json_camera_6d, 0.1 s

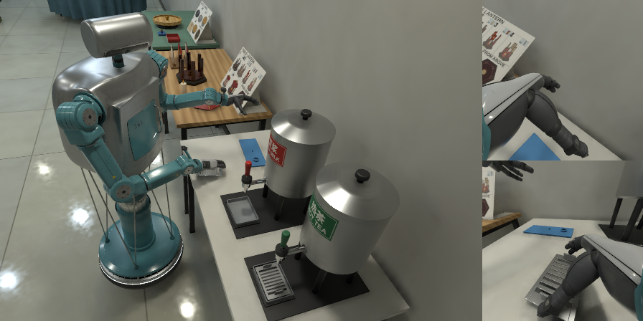R -153 27 1542, -7 15 99, 99 -8 8, 96, tips 15 -22 118, 21 115 119, 4 112 122. L 54 -268 1617, 80 59 -8, -47 53 -71, 96, tips 15 22 118, 21 -116 118, 4 -117 119. Base. Camera 1036, 8 -77 -63
{"right": {"position": [-0.153, 0.027, 1.542], "rotation": [-0.089, -0.986, 0.142, 0.993, -0.077, 0.085], "gripper": 0.096, "thumb": [0.015, -0.022, 0.118], "index": [0.021, 0.115, 0.119], "middle": [0.004, 0.112, 0.122]}, "left": {"position": [0.054, -0.268, 1.617], "rotation": [0.378, -0.603, -0.702, -0.465, 0.532, -0.708], "gripper": 0.096, "thumb": [0.015, 0.022, 0.118], "index": [0.021, -0.116, 0.118], "middle": [0.004, -0.117, 0.119]}, "base": [0.000, 0.000, 0.000]}

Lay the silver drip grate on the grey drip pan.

{"right": {"position": [-0.153, 0.027, 1.542], "rotation": [-0.089, -0.986, 0.142, 0.993, -0.077, 0.085], "gripper": 0.096, "thumb": [0.016, -0.010, 0.124], "index": [0.021, 0.115, 0.119], "middle": [0.003, 0.095, 0.125]}, "left": {"position": [0.054, -0.268, 1.617], "rotation": [0.378, -0.602, -0.703, -0.465, 0.533, -0.707], "gripper": 0.096, "thumb": [0.016, 0.022, 0.118], "index": [0.021, -0.116, 0.118], "middle": [0.004, -0.116, 0.119]}, "base": [0.000, 0.000, 0.000]}
